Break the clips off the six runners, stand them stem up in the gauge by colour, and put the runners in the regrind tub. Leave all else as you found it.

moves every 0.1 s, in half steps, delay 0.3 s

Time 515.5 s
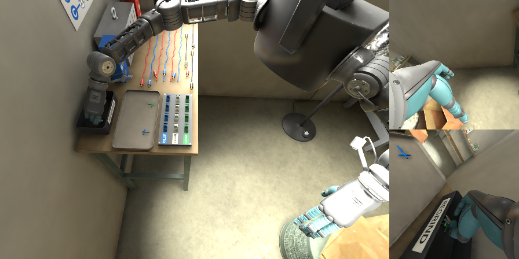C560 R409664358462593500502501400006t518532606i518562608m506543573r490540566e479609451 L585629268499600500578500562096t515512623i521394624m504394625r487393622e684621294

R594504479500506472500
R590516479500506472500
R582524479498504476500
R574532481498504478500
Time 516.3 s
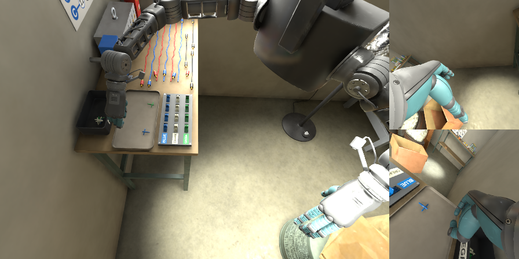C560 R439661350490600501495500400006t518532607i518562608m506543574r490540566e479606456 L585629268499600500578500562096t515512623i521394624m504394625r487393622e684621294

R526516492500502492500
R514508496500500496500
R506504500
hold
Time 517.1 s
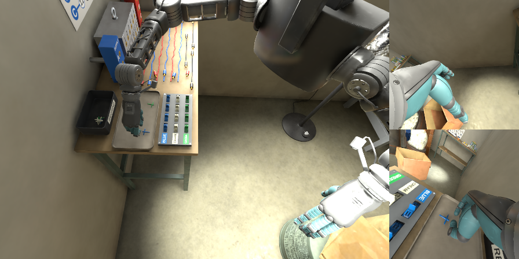C560 R453669347503600501493501400006t518532607i518562608m506543574r490540566e479609455 L585629268499600500578500562096t515512623i521394624m504394625r487393622e684621294

R512506500498500498500
R524512498
R528522498
R524526498
R514526500
R506520500
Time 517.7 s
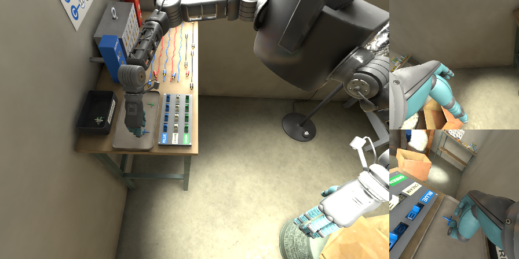C560 R456671347504600500493500400006t518532607i518562608m506543574r490540566e480609456 L585629268499600500578500562096t515512623i521394624m504394625r487393622e684621294

R502514500
R500506500
hold
hold
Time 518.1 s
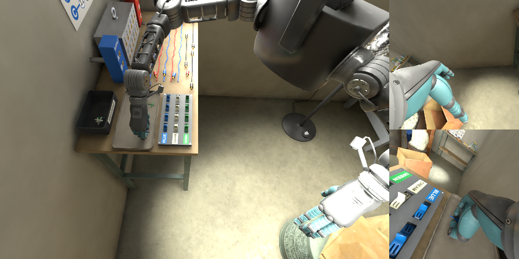C560 R458675347504600500493500400006t518532606i518562608m506543574r490540566e480611456 L585629268499600500578500562096t515512623i521394624m504394625r487393622e684621294

Rt500505500i501496500
hold
Ri501496500
Ri500496500
Ri500496501
Rt500496501i500496501
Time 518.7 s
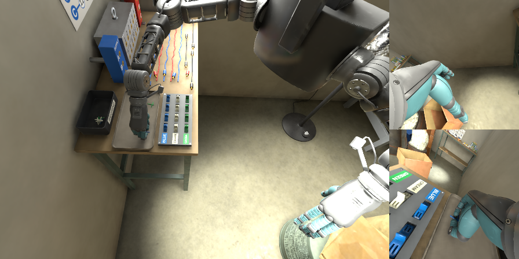C560 R458675347504600500493500400001t518535606i519559607m506543574r490540566e480611456 L585629268499600500578500562096t515512623i521394624m504394625r487393622e684621294

Ri500496500
Rt500500499i500499500
Rt500504498i500498498m500500499r500500499
Rt500506498i500497498m500500497r500500497
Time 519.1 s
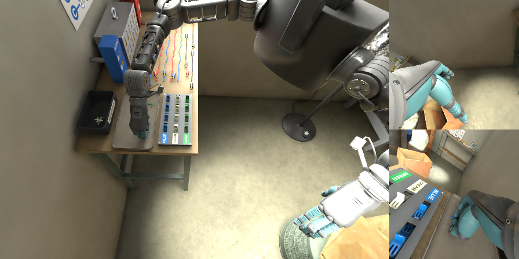C560 R458675346504600499493500400000t518536606i519555608m506543574r490540566e480611456 L585629268499600500578500562096t515512623i521394624m504394625r487393622e684621294

hold
Rm500500497r500500497
Rm500500497r500500497
Rm500500497
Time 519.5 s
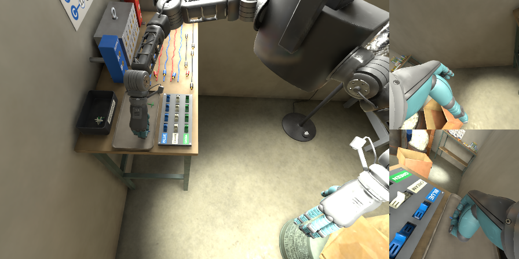C560 R458676347504600500493500400000t518537605i519552606m506543573r490540565e480611456 L585629268499600500578500562096t515512623i521394624m504394625r487393622e684621294

Rt500504499m500500497r500500497
R500498502m500500497r500501497
R500490502
R500482500i501496498m500500497r500501498
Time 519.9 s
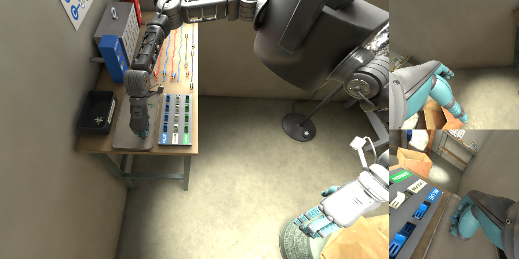C560 R458676347504600500493500400000t518538605i519552607m507544569r490540561e480611456 L585629268499600500578500562096t515512623i521394624m504394625r487393622e684621294

R500476498
R492476500500500502500
R478476504500500506500i501495498m500501498r500501499
R460472510500498510500
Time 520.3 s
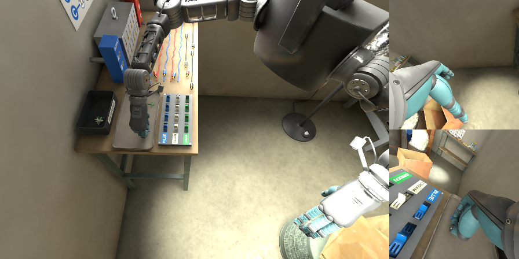C560 R458674347504600500493500400000t518539606i519553607m507544566r490541558e480611456 L585629268499600500578500562096t515512623i521394624m504394625r487393622e684621294

R444464513500498514500
R434458515502496516500
R428456515502496518500
R424458515502496520500
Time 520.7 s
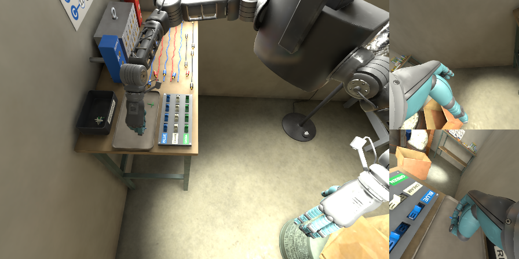C560 R453668348499600500494500400000t518539606i520552608m507545563r490542556e479608457 L585629268499600500578500562096t515512623i521394624m504394625r487393622e684621294

R418464517500496520500e498484494
R412474517500496522500e498484490
R404484519502496524500
R400494519502494524500
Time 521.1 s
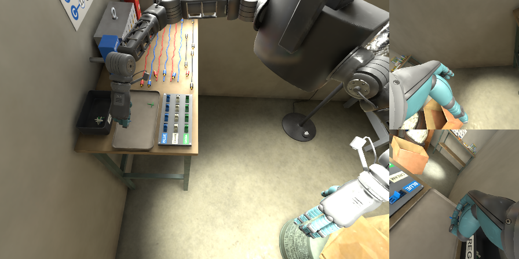C560 R439660351488599500496500400000t518538606i520552608m507545563r490542556e479606457 L585629268499600500578500562096t515512623i521394624m504394625r487393622e684621294

R400494519500494524500
R414512517500496522500
R442538513502498516500
R470558508
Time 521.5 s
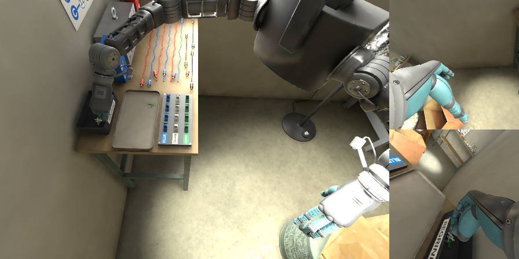C560 R419656355473596500500500400000t518538606i520552608m507545563r490542556e479604453 L585629268499600500578500562096t515512623i521394624m504394625r487393622e684621294

R488564502500500504500
R496558500
R500544500
R500524500
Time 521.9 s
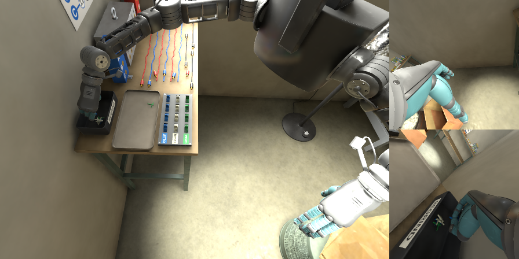C560 R406664358463593500502501400000t518538606i520552608m507545563r490542556e480610447 L585629268499600500578500562096t515512623i521394624m504394625r487393622e685621294

R500510500
hold
R500500500
hold
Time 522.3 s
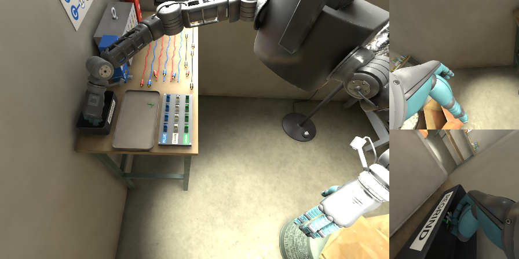C560 R406671358462592500502501400000t518538606i520552608m507545563r490542556e480612447 L585629268499600500578500562096t515512623i521394624m504394625r487393622e684621294

Rt500502499i500498498
Rt500500501i500499500
Rt500498500i500502500
Rt500495501i500504500
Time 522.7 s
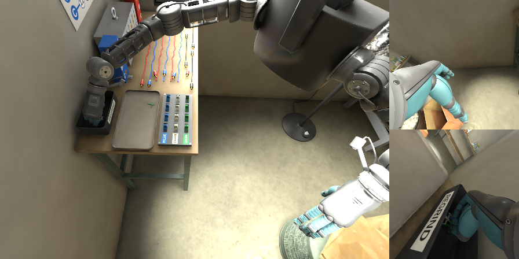C560 R406672357462592500502501400000t518538606i520552608m507545563r490542556e480613447 L585629268499600500578500562096t515512623i521394624m504394625r487393622e684621294

Rt500492500i499510500m500499503r500499502
Rt500495500m500499506r500499505
Rt500498500r500498506
Rm500500506r500499506
